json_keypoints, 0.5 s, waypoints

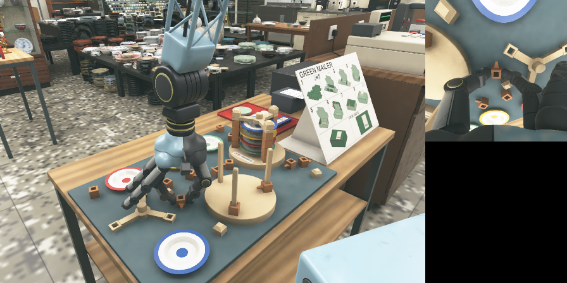R 597 234 40, 2 5 -100, 19 98 6, 18, tips 0 -22 176, 30 121 160, 0 20 178, -30 121 161. Camera 54 342 480, 83 -29 -47, -33 -94 0
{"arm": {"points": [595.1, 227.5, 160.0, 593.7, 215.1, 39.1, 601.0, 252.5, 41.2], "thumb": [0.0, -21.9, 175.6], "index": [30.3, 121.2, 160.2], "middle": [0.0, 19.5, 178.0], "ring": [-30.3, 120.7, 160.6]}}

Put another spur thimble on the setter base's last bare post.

{"arm": {"points": [597.5, 220.0, 208.8, 597.9, 215.9, 88.4, 601.1, 236.9, 89.6], "thumb": [0.0, -8.9, 170.1], "index": [30.3, 109.5, 169.8], "middle": [0.0, -2.4, 168.5], "ring": [-30.3, 108.6, 169.8]}}
